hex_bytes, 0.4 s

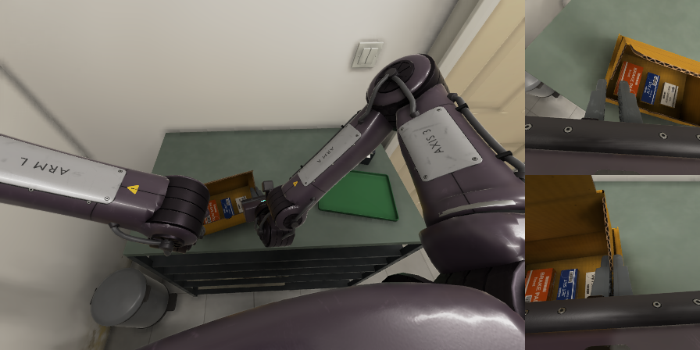R -25 559 368, -28 47 84, 95 3 30, 2. L -200 482 257, -28 77 57, 85 -8 53, 14. Base. Head -16 52. Camera 669, 0 79 61, 100 0 0

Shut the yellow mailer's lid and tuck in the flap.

800800800800800800FFF8958636389456B74CBDEF800800800800800
